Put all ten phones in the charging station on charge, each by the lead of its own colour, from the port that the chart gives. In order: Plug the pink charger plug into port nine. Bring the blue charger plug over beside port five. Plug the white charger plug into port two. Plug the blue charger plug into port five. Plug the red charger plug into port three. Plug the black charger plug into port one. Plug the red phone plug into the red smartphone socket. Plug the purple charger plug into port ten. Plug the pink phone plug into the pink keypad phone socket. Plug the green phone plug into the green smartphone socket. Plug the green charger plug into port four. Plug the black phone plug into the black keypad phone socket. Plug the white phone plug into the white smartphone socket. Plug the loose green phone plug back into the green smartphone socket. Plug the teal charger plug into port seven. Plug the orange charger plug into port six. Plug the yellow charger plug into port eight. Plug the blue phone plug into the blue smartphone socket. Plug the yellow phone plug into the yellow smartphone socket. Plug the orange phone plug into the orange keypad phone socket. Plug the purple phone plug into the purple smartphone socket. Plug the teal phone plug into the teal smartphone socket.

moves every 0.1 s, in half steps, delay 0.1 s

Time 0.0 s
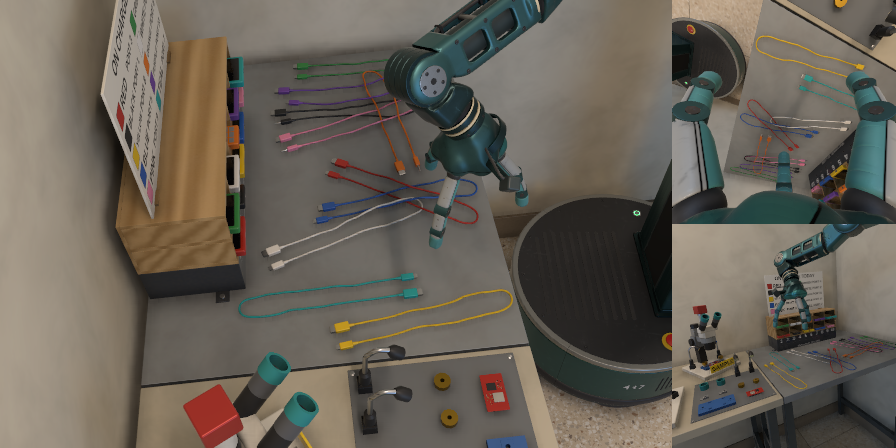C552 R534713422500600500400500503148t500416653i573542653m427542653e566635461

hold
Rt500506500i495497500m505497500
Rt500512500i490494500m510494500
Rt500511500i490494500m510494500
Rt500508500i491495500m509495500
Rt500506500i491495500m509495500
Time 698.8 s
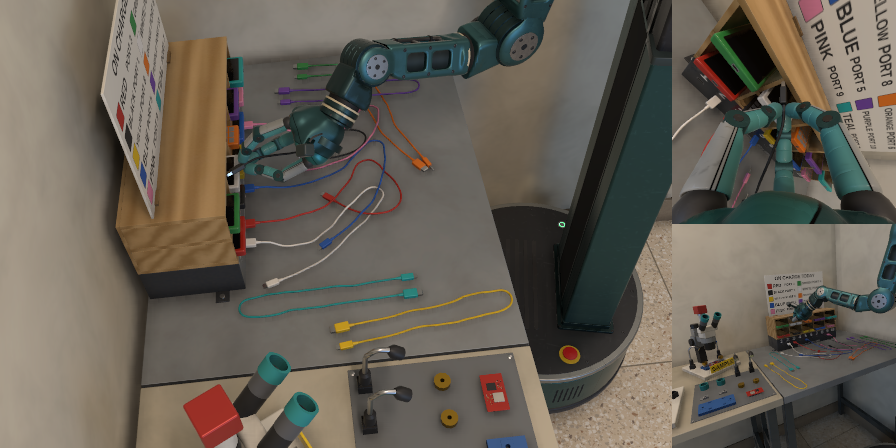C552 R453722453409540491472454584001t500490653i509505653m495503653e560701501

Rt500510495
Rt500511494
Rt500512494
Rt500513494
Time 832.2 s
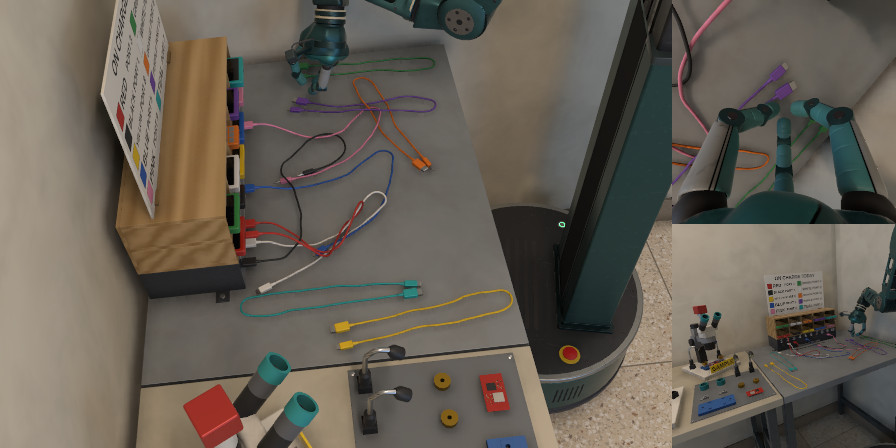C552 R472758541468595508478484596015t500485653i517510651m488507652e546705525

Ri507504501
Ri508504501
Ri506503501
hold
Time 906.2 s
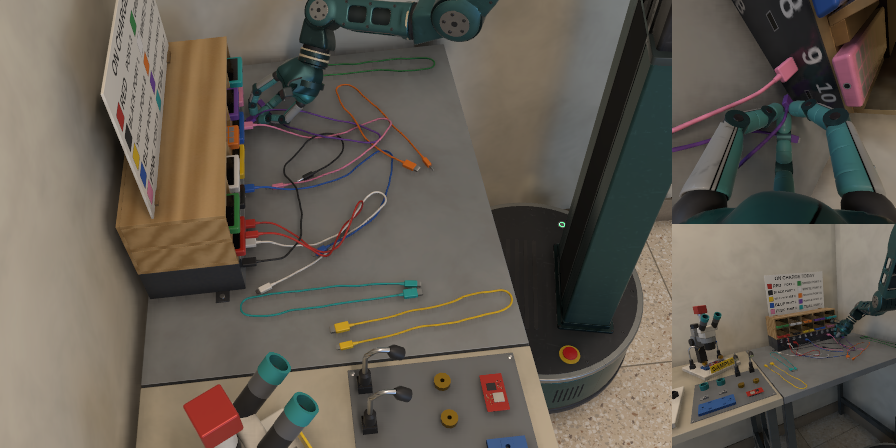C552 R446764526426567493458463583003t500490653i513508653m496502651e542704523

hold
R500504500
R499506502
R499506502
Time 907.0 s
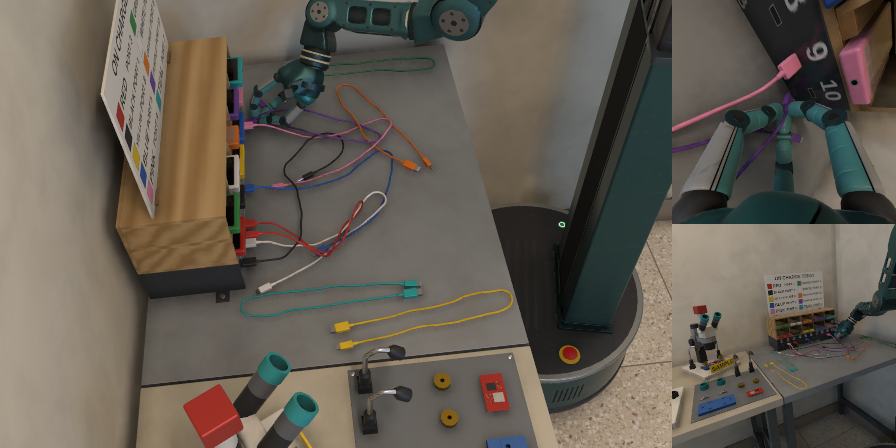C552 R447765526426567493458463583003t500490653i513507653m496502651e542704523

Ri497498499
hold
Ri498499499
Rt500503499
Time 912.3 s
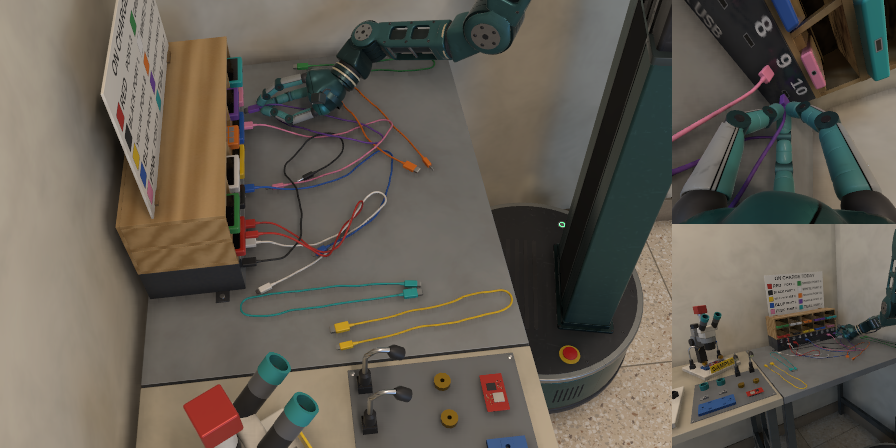C552 R450759526403523493483454587000t500491653i510506655m496503652e557710520

hold
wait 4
R498500501
R496500501500498500500
R494500500
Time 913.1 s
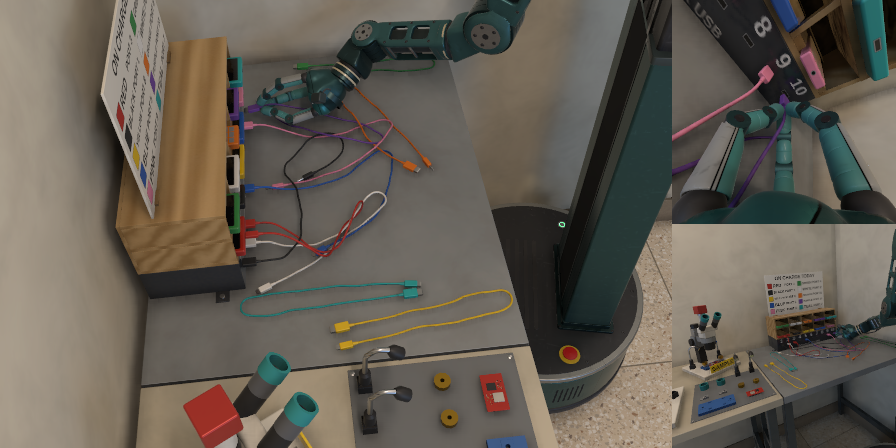C552 R449759526403522493483455587000t500491653i510506655m496503652e556710521

R494500500
hold
R498500499
R498500499
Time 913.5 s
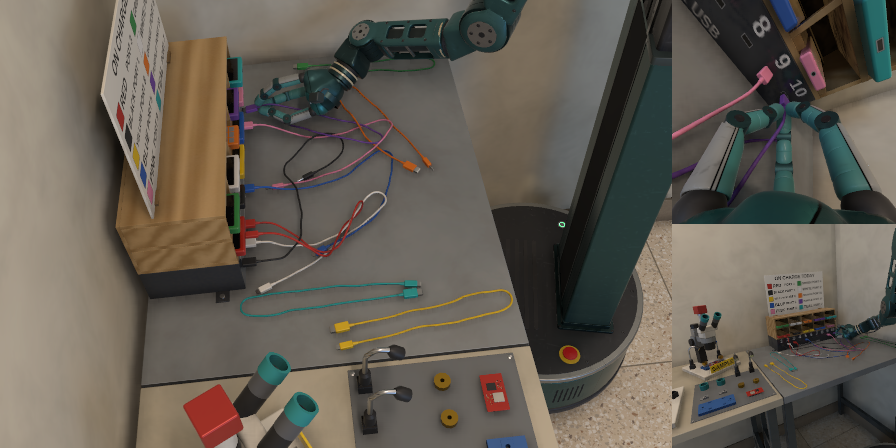C552 R448759526403522492482455587000t500491653i510506655m496503652e555709521

hold
R498498501
hold
R498498499
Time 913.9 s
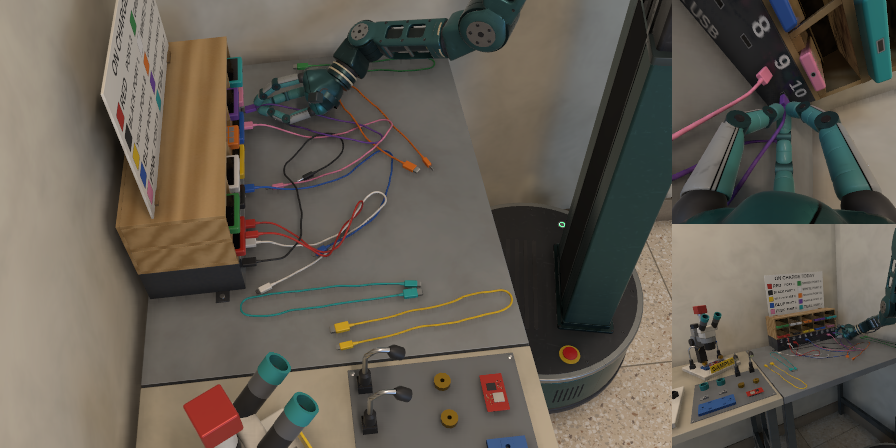C552 R448759527403522492482455587000t500491653i510506655m496502651e555709521

R499500498
R499504498
R498506499
R498508501
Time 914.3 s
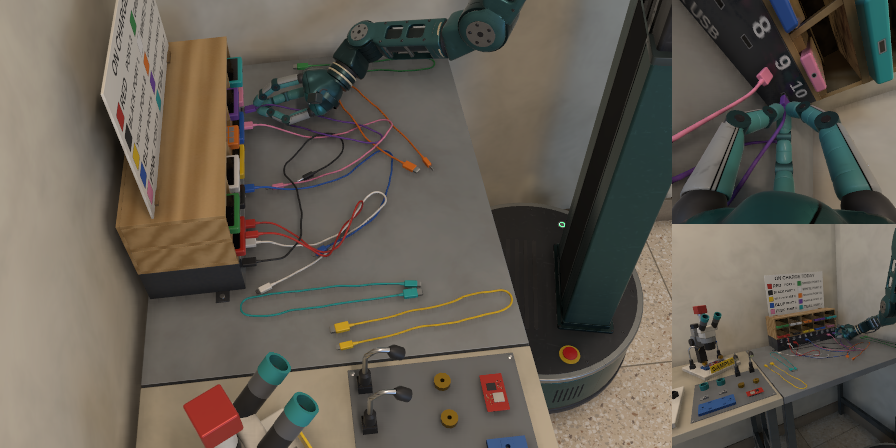C552 R448759526403522492482455587000t500491653i510506655m496502651e554709521

R498508501
R496508499
R494508498t500501500
hold
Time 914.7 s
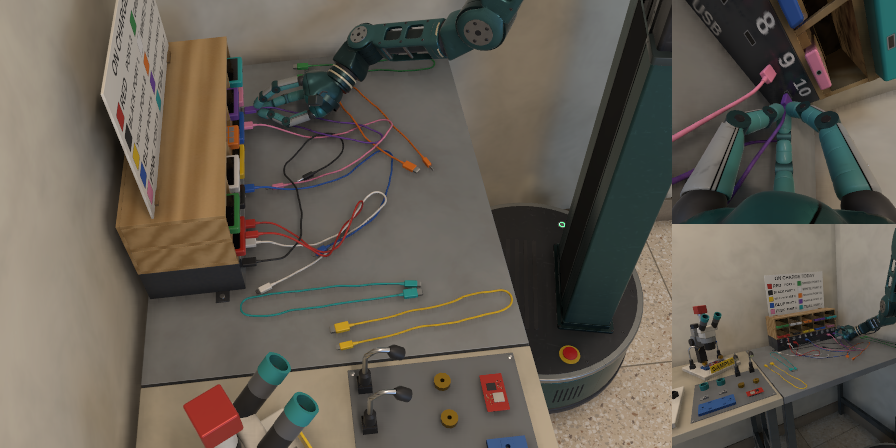C552 R448761526403522492482455587000t500491653i510506655m496502651e553709522

Rt500502499
Rt500503498
Rt500504497
Rt500505497
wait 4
R494500500
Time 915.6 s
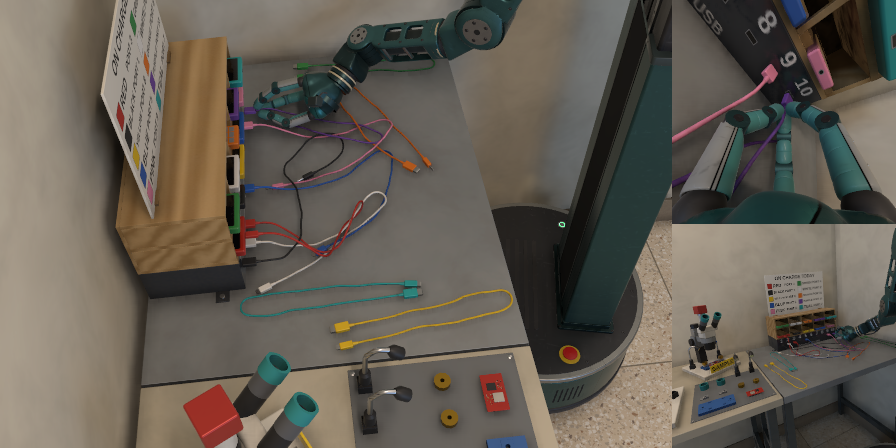C552 R448761526403522492482455587000t500491652i510506655m496502651e553709522

R492500500
R489498501
R487498501
R485500500
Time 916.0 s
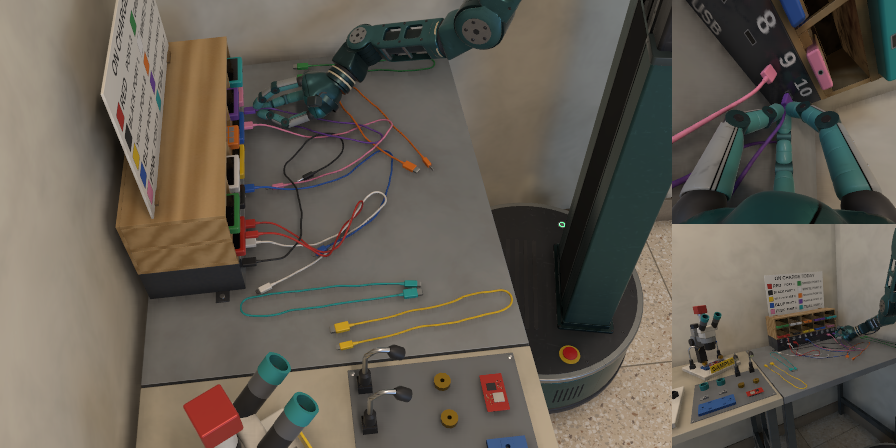C552 R447761526403522492482455587000t500491652i510506655m496502651e552708522

hold
R486500498t500501501i496498499
hold
hold
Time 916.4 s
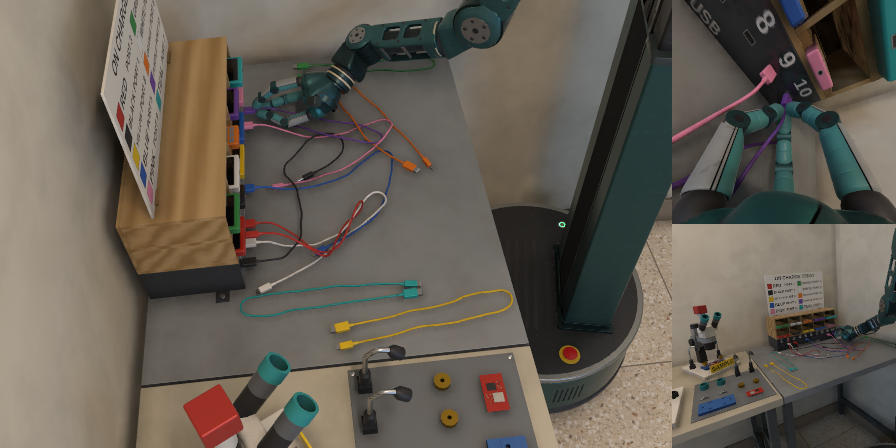C552 R447761526403522492482455587001t500491653i510506655m496503651e552708522

Rt500503499
Rt500504498
Rt500505497i497498499
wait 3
R487502501
hold
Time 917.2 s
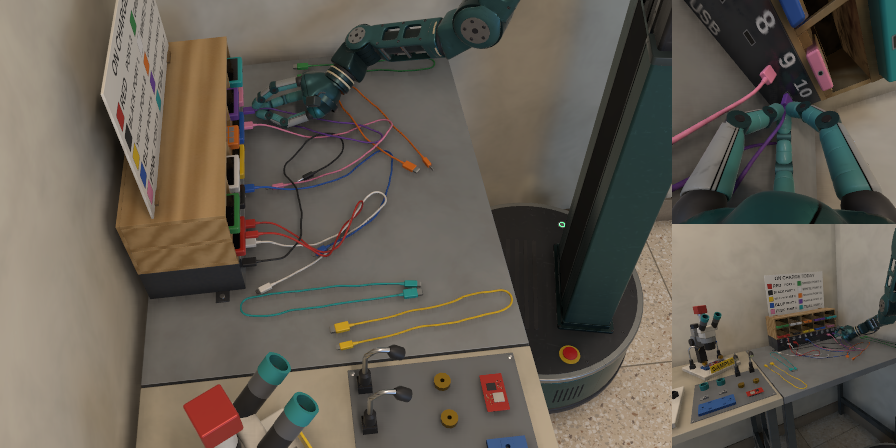C552 R447761526403522492482455587000t500491653i510506655m496503651e552708522

R485502502
R485502502
R483502501
R484502500
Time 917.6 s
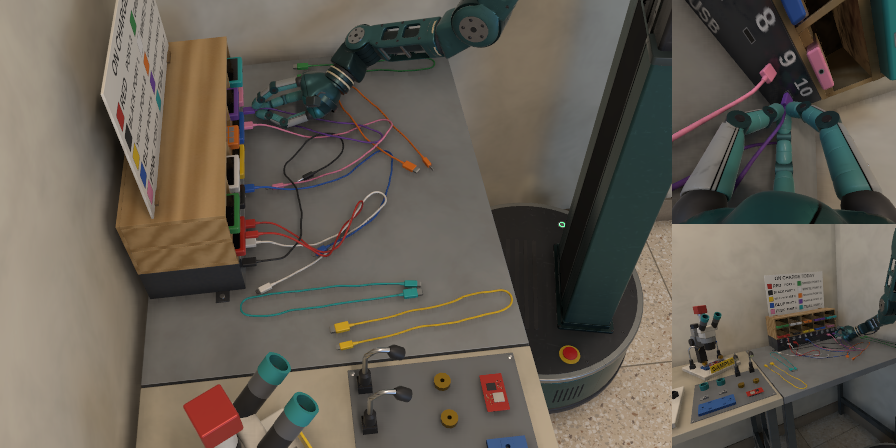C552 R447761527403522492482455587000t500491653i510506654m495503651e551708523

Rt500501499
Ri498499500
Rt500502499
Rt500504498
Rt500505498
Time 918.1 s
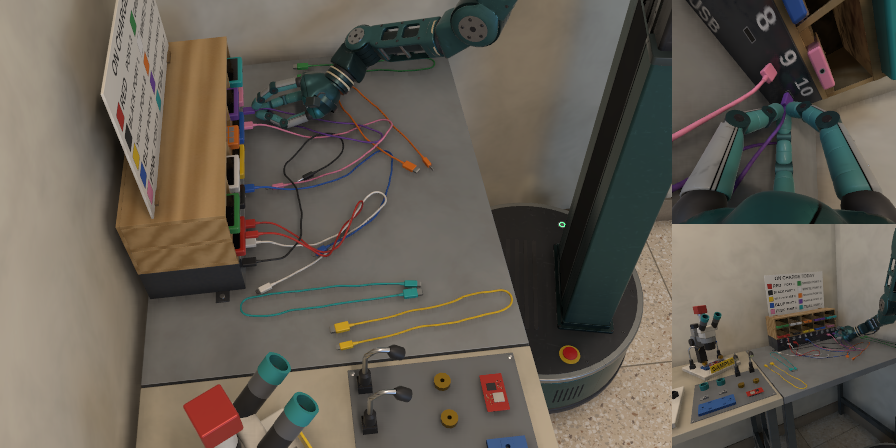C552 R447761527403522492482455587001t500491653i510506654m495503651e551708523

Rt500506498
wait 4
R482498499
hold
hold
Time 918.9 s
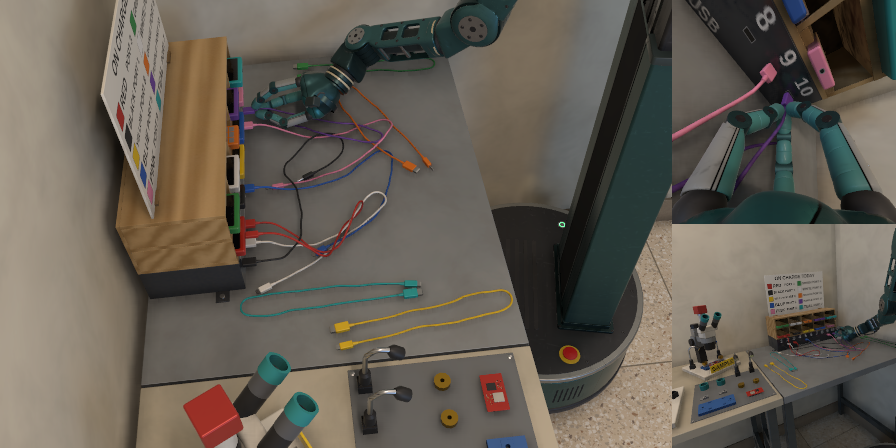C552 R446761527403522492482455587000t500491653i510506655m495503651e551708523

R482500499
R482502499
hold
R480500498
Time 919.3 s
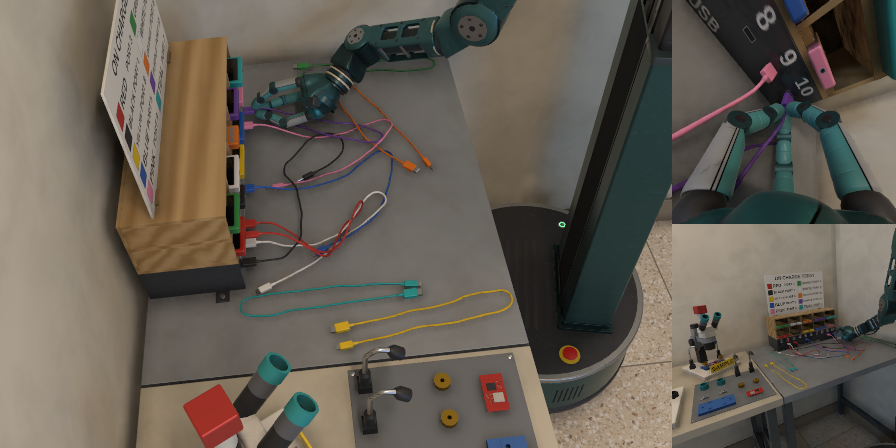C552 R446762527403522492482455587000t500492653i510506655m495503651e550707523

R480498496
hold
R488500499
hold
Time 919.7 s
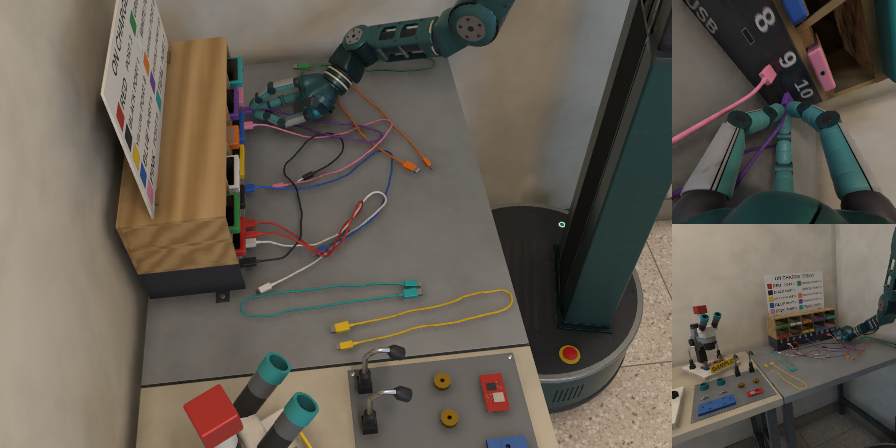C552 R446761526403522492482455587001t500492653i510506655m495503651e550707523

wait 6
R485500500
R484500500
hold
R484502500
hold
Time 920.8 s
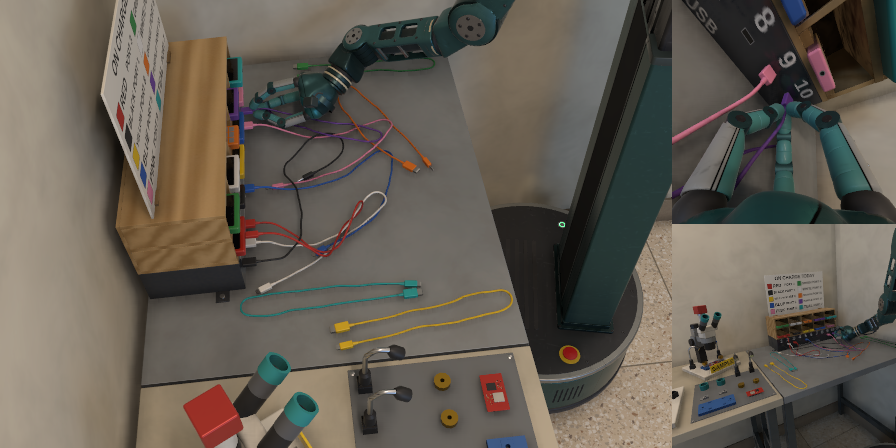C552 R445761526403522492482455587000t500492653i510506655m495503651e549707523

hold
R484500500
Rt500498499i498499497m496503501
R488500499t500492499i503502497m489506501
R494500498t500485499i509505497m483510501
